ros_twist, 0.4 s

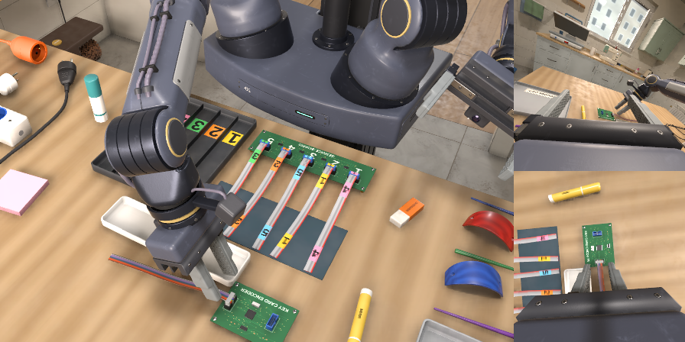R 592 181 57, -5 36 -93, 99 13 0, 32. L 349 377 230, 100 -4 -7, -2 -94 33, 110. Camera 883 447 653, -57 -41 -71, -58 82 0

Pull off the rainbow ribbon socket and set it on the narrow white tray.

right_twist: {linear: {x: -0.002, y: 0.019, z: -0.060}, angular: {x: 0.00, y: 0.00, z: 0.00}}
right_gripper: {position: 0.032}
left_twist: {linear: {x: 0.000, y: 0.000, z: 0.000}, angular: {x: 0.00, y: 0.00, z: 0.00}}
left_gripper: {position: 0.110}
